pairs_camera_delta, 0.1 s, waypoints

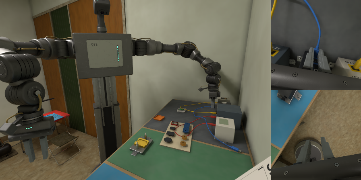R -314 215 440, 7 98 16, -95 11 -29, 27. L 582 122 1014, 10 98 20, 53 -22 82, 12. Base. Camera 1284, -4 -97 -23

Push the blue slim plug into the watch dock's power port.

R: position x=+0 y=+0 z=+0 rotation rx=+0.4 ry=+0.5 rz=+0.3 | L: position x=+8 y=+0 z=-3 grip=-12 | base forward=+0 left=+0 turn_left=+0.0
